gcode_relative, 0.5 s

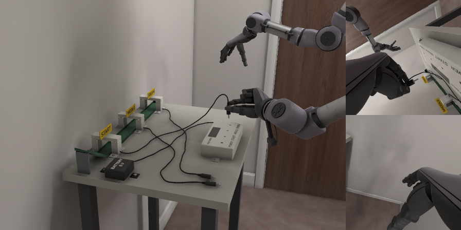R 584 -215 134, 0 0 -100, 100 0 0, 96, tips 15 -12 123, 26 105 124, 5 106 125, -16 106 122, -40 102 103. L 306 343 143, 98 11 -17, -11 99 -1, 6, tips 14 -35 125, 21 -56 126, 5 -55 125, -12 -43 56, -28 -40 51. Base. Camera -185 1342 556, 54 -76 -37, -81 -58 0

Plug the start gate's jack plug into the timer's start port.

T2 G91 G1 X1.3 Y1.5 Z-43.3 A-1.8 B-6.4 C0.1 S0.0
